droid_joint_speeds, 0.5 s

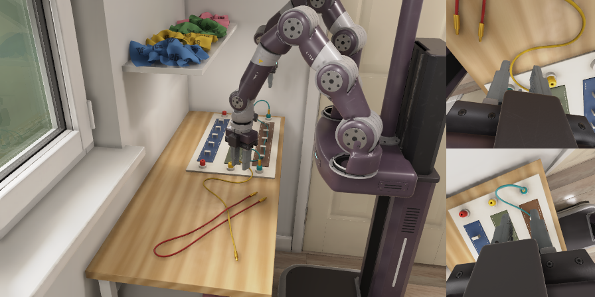R joints 29 1 27 103 -27 46 90, 340 -428 189, -6 -33 -94, -98 19 0, 30. L joints -20 29 2 121 1 27 77, 387 69 77, 0 -1 -100, 85 -53 1, 34. Torso joints 646. Base. Camera 271 1200 713, 13 -88 -46, -99 -15 0

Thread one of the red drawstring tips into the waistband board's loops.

[0.00, 0.00, 0.00, 0.00, 0.00, 0.00, 0.00, 0.69, 0.34, -0.04, 0.23, 0.30, 0.01, -0.48, -0.63, 0.64, 0.000, 0.000, 0.000, 0.000]
